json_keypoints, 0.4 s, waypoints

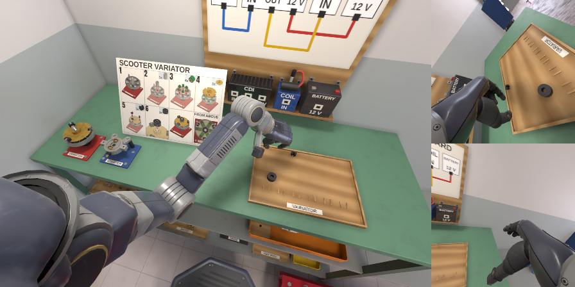R 339 -410 1130, 46 15 -87, 81 -46 36, 96, tips 15 -12 123, 21 106 124, 4 106 125, -13 107 122, -28 104 102. L 556 -46 890, 28 4 -96, -26 96 -3, 15, tips 15 -26 125, 15 -68 126, 7 -43 74, -10 -41 66, -21 -40 59. Base. Head 18 52. Camera 105 22 1422, 59 19 -78, 31 -95 0
{"right": {"points": [282.8, -427.6, 1234.5, 291.4, -383.3, 1109.1, 385.8, -436.5, 1150.4], "thumb": [15.0, -12.1, 123.1], "index": [21.1, 105.7, 124.2], "middle": [4.0, 106.3, 125.3], "ring": [-12.5, 106.7, 121.6], "little": [-28.1, 104.4, 102.2]}, "left": {"points": [523.1, -50.9, 1005.5, 551.6, -28.8, 889.7, 560.8, -62.8, 890.8], "thumb": [15.4, -25.5, 124.7], "index": [15.3, -68.3, 125.8], "middle": [6.7, -43.1, 74.2], "ring": [-9.7, -40.8, 65.6], "little": [-21.1, -39.5, 59.3]}, "base": [0.0, 0.0, 0.000], "head": [0.315, 0.900]}

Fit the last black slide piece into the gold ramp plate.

{"left": {"points": [542.5, -121.4, 972.5, 587.9, -112.1, 860.4, 584.6, -147.5, 861.8], "thumb": [15.2, -25.6, 124.7], "index": [15.3, -67.6, 125.7], "middle": [6.6, -43.3, 74.0], "little": [-20.8, -39.6, 59.5]}, "head": [0.313, 0.899]}
